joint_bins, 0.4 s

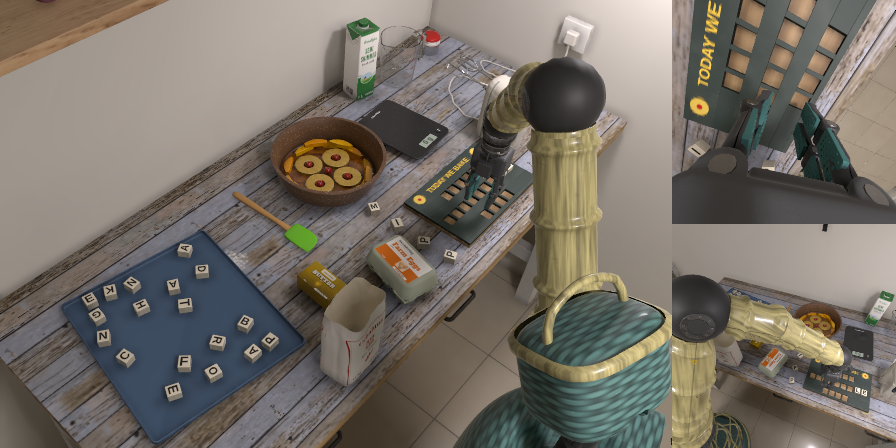R joints 160 11 -56 116 15 -44 25, 411 -685 82, 0 0 -100, -100 4 0, 40. Torso joints 481. Base. Camera 147 506 1217, 33 -59 -74, -85 -52 4

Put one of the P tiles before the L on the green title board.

131 98 139 161 148 135 107 91 127 128 128 128
